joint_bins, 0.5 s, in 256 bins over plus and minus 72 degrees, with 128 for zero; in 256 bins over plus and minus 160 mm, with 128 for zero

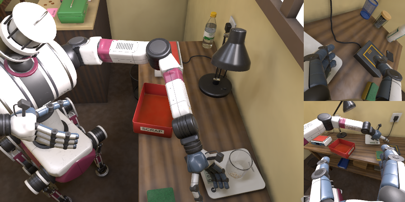R joints 159 60 77 144 85 25 -48, 478 -21 307, 40 84 -36, 90 -44 -1, 126, tips 0 -75 145, 23 74 147, 0 74 147, -23 74 147. L joints -55 145 -110 76 -108 -29 149, 892 185 91, 75 -28 -60, -11 -95 31, 98, tips 0 59 145, 23 -57 147, 0 -57 147, -23 -57 146. Torso joints 78. Camera 948 -162 881, -45 48 -75, 73 68 0

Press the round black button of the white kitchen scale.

128 128 128 128 128 128 128 255 128 128 128 128 128 128 128 128 128 128 128 128 124 127 128 129 120 131 134 201 128 128 128 128 128 128 128 128 128 128 128 128 128
